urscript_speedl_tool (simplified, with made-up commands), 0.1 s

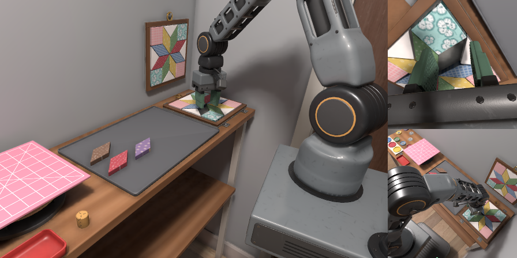R 69 348 844, 1 100 -1, -88 1 -48, 45. Camera 409, 4 47 88, 100 -7 0

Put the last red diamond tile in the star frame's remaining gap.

speedl(in_tool([0.065, 0.284, 0.001, 0.04, -0.01, -1.62]), a=5)
rq_move(133)
